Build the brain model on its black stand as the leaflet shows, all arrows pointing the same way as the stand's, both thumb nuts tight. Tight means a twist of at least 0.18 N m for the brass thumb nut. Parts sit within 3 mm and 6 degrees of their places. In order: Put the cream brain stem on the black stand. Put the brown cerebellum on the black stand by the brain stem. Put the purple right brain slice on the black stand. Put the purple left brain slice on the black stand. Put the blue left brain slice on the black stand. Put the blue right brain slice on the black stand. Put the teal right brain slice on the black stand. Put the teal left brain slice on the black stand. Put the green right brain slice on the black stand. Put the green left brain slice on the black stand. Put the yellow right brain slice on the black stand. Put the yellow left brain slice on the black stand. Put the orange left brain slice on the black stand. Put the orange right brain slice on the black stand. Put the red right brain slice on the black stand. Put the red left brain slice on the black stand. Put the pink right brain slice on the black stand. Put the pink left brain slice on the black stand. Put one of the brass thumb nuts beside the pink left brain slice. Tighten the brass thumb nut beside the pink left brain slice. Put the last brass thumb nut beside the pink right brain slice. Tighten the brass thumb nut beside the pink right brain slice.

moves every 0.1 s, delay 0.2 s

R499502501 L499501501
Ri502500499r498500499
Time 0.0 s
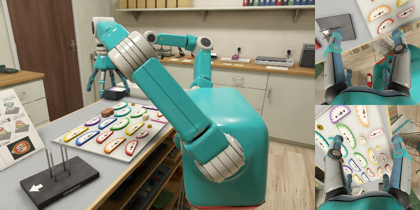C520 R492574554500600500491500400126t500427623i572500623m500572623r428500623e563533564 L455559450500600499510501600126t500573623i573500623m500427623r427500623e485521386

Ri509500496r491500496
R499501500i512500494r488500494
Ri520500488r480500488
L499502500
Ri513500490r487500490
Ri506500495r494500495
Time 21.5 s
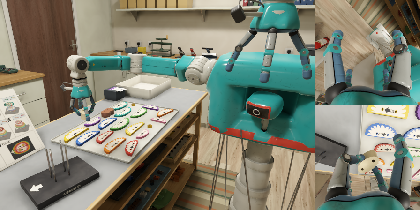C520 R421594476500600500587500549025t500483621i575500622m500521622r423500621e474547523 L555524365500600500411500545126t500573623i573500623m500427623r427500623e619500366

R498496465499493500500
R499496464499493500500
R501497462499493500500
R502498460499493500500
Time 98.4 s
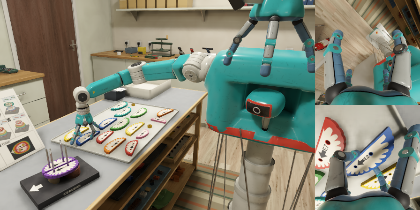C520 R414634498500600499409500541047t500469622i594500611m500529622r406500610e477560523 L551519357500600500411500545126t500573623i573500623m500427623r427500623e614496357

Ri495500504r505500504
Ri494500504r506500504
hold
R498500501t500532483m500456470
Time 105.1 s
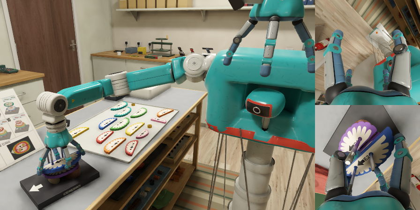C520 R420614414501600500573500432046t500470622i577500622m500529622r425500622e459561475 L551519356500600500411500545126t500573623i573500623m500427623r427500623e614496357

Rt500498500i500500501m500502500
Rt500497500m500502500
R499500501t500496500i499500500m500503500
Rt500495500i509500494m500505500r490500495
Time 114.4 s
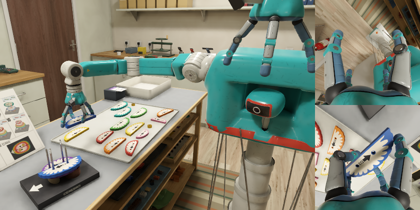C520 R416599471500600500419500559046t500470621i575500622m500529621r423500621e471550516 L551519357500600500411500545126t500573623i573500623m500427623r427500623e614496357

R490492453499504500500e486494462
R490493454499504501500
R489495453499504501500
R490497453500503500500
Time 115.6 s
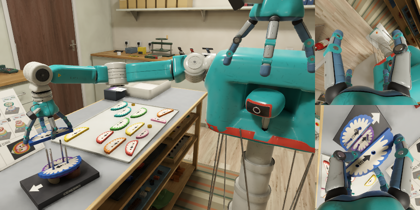C520 R407593426500600500427500568046t500470621i575500622m500529621r423500621e458551476 L551519356500600500411500545126t500573623i573500623m500427623r427500623e614496357

hold
R499499502
hold
hold
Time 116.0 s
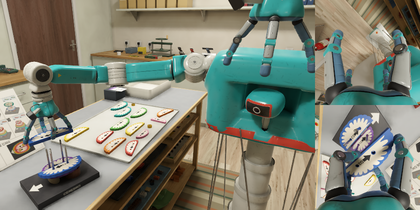C520 R407593426500600500427500568046t500470621i575500622m500529621r423500621e458551476 L551519356500600500411500545126t500573623i573500623m500427623r427500623e614496357

R498500501
hold
hold
hold
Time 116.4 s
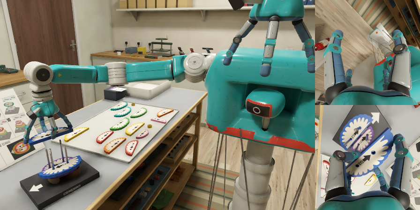C520 R407592427500600500427500568046t500470621i575500622m500529621r423500621e458551476 L551519356500600500411500545126t500573623i573500623m500427623r427500623e614496357

hold
hold
R505502495
R510504491500499500500
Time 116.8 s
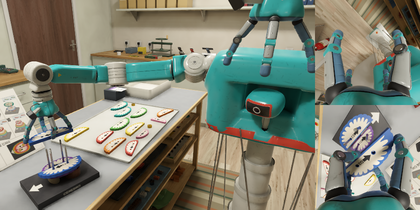C520 R406592427500600500427500568046t500470621i575500622m500529621r423500621e458551476 L551519356500600500411500545126t500573623i573500623m500427623r427500623e614496357

R507507493
R502509498
R500510500
R499509500
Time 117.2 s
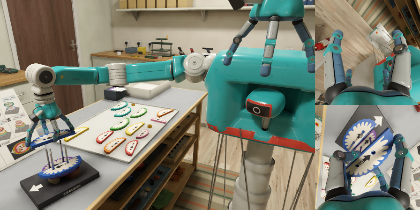C520 R410594424500600500426499567046t500470621i575500622m500529621r423500621e458553476 L551519356500600500411500545126t500573623i573500623m500427623r427500623e614496357

R499506500
Rt500532483m500456469
hold
hold
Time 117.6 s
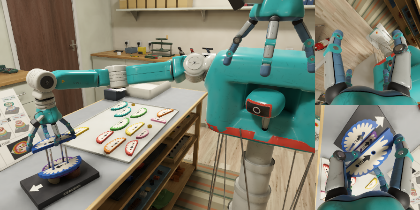C520 R410598423500600500426500567046t500470621i575500622m500529621r423500621e458554476 L551519356500600500411500545126t500573623i573500623m500427623r427500623e614496357

R498503501
R498506501
R499508501
R499507501
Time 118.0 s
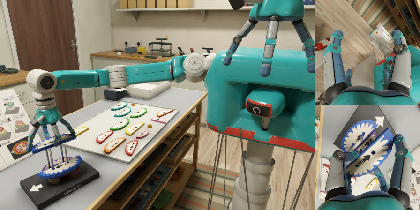C520 R410598423500600500426500567046t500470621i575500622m500529621r423500621e458554476 L551519356500600500411500545126t500573623i573500623m500427623r427500623e614496357

R499504501
hold
hold
hold
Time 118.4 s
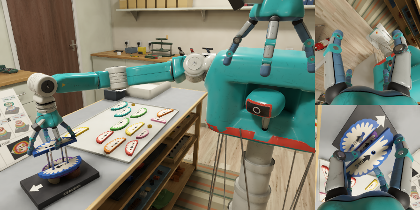C520 R410601423500600500426500567046t500470621i575500622m500529621r423500621e458556477 L551519356500600500411500545126t500573623i573500623m500427623r427500623e614496357

R498509501
R498518501
R499524501
R499526501
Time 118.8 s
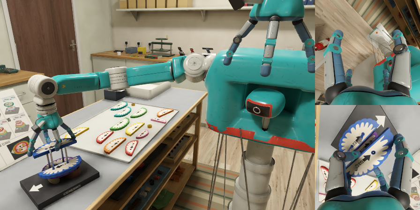C520 R410604423500600500426500567046t500470621i575500622m500529621r423500621e459556477 L551519356500600500411500545126t500573623i573500623m500427623r427500623e614496357

R499523501
R498517501t500525488m500464479
R498509501t500509497m500486495r501500500
R499503501t500499500m500501500r499500500
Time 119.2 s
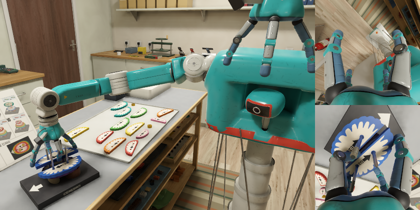C520 R410613423500600500426500567046t500470621i575500622m500529621r423500621e459560476 L550519356500600500411500545126t500573623i573500623m500427623r427500623e614496357

Rt500498500m500502500r499500500
Rt500497500m500503500r500500501
Rt500497500m500503500r501500500
Rm500502500
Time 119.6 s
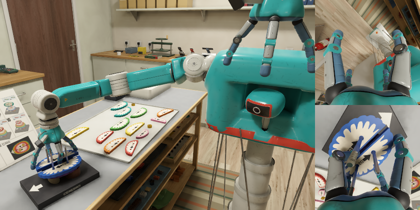C520 R410615423500600500426500567051t500467622i575500622m500532622r422500621e460561476 L551519356500600500411500545126t500573623i573500623m500427623r427500623e614496357

Rt500498501i509500495m500503501r493500496
Rt500498501i514500492m500503501r486500492
Rt500498501m500503501r486500491
Ri510500494r488500491
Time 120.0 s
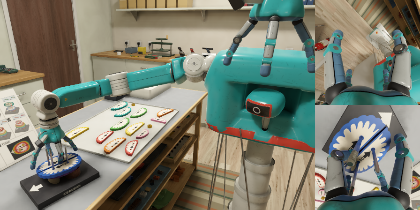C520 R410615423500600500426500567057t500465622i578500620m500535622r420500620e460561476 L551519356500600500411500545126t500573623i573500623m500427623r427500623e614496357

Rt500499500i507500495m500502500r493500494
Rt500499500i506500495r493500494
R498498500i506500495m500501500r493500494
R498489500i504500497e499497501
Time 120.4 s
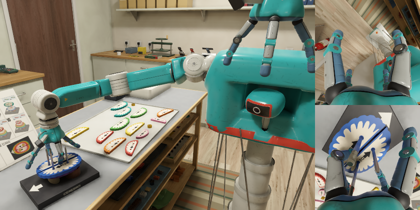C520 R410615423500600500426500567061t500463623i591500613m500537623r409500613e460561476 L551519356500600500411500545126t500573623i573500623m500427623r427500623e614496357

R499478501r497500497e498493503
R499467501i501500499r498500498
R499460501t500497500m500503500
R500458504500501499500r497500497
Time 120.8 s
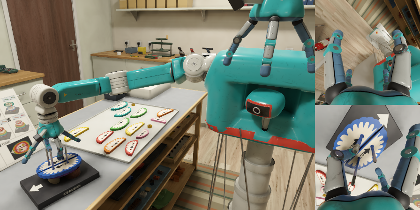C520 R410608423500600500426500567062t500463623i596500609m500538623r405500610e459560476 L551519356500600500411500545126t500573623i573500623m500427623r427500623e614496357

R502462511500503499500m500502500
R505475530499509500500
R508490548500515500500r498500498
R509498551500517500500
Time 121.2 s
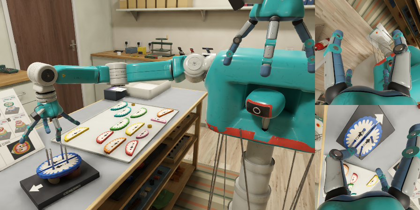C520 R411591427500600500429500570067t500460623i596500608m500540623r406500610e458552479 L551519356500600500411500545126t500573623i573500623m500427623r427500623e614496357

R509501544500517500500e511480546
R509504540500517499500e513491540
R508506541500519499500e514499538
R508507543500521499500e516505537
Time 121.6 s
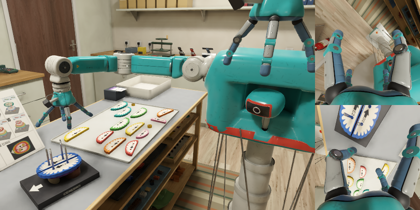C520 R416591447499600500449500586067t500460623i596500608m500540623r406500611e463544500 L551519357500600500411500545126t500573623i573500623m500427623r427500623e614496357

R508508547500523500500
R510510553501528500500
R511512559501532499500
R511513561500535499500
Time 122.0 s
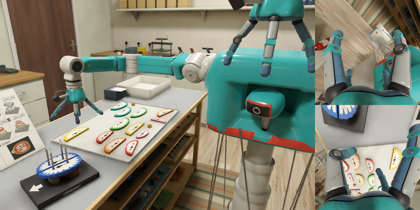C520 R421594467500600499480501598067t500460623i596500608m500540623r406500611e470547515 L551519356500600500411500545126t500573623i573500623m500427623r427500623e614496357

R511514561500536500500
R511515560501537500500
R511515560501537499500
R511515559500537500500
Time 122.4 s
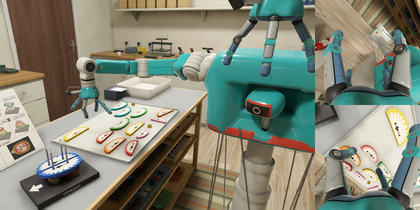C520 R427599493500600499532501595067t500460623i596500608m500540623r406500611e484556531 L551519357500600500411500545126t500573623i573500623m500427623r427500623e614496357

R511515560501537500500
R511515560501537500500e533511519
R511515560500536500500e532511516
R512515560500534500500e530511513
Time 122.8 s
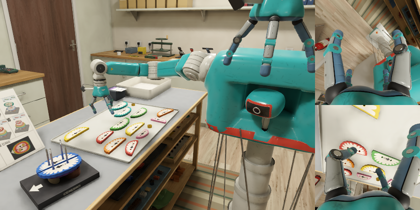C520 R434605518500600500578500563067t500460623i596500608m500540623r406500611e498561542 L551519357500600500411500545126t500573623i573500623m500427623r427500623e614496357

R512515560501533500500e526511510
R511515559500531500500e523509508
R511515559500530500500e519505507
R511515560500527500500
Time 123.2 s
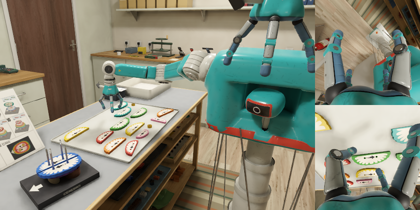C520 R441612543500600500599500516067t500460623i596500608m500540623r406500611e509566546 L551519357500600500411500545126t500573623i573500623m500427623r427500623e614496357

R511514558501524500500
R510513553501520500500
R507511545501515500500
R505509532500510500500
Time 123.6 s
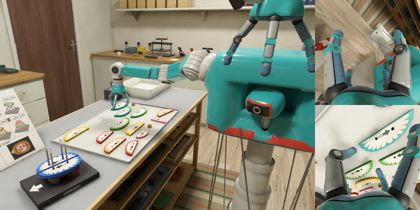C520 R447618568500600499597500476067t500460623i596500608m500540623r406500611e513567547 L551519357500600500411500545126t500573623i573500623m500427623r427500623e614496357

R502506520500505500500r498500498
hold
R498501503
hold
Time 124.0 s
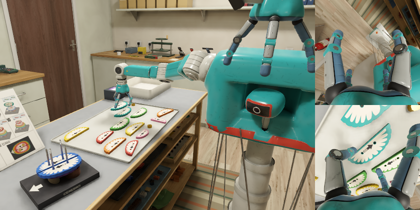C520 R450620580500600499593499464067t500460623i596500608m500540623r407500611e512565547 L551519357500600500411500545126t500573623i573500623m500427623r427500623e614496357

Rr498500498
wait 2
Rr498500498
hold
R498502502r498500498
R498503502r498500498
hold
Rr497500497
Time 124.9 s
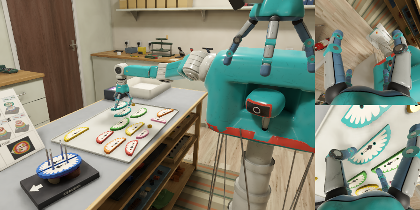C520 R450621580500600500593500464067t500460623i596500608m500540623r409500613e511565547 L551519357500600500411500545126t500573623i573500623m500427623r427500623e614496357

hold
R498501501500501500500
R500508502500502500500
R502518504500504500500
R503525504500504500500e509514499
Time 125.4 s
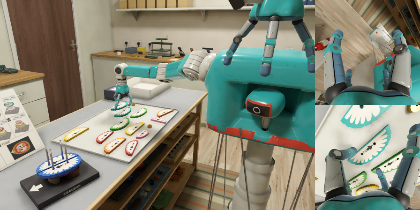C520 R450621580500600500593500464067t500460623i596500608m500540623r410500614e511565547 L551519357500600500411500545126t500573623i573500623m500427623r427500623e614496357

R502526504500503500500e508515498
R500523503500502500500
R499519502
R498512502
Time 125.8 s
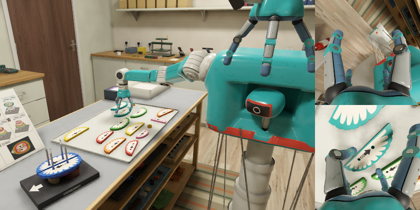C520 R451630581500600500591500459067t500460623i596500608m500540623r410500614e511570545 L551519357500600500411500545126t500573623i573500623m500427623r427500623e614496357

hold
hold
Rt500502500m500498500r494500494
Rt500510500m500490500
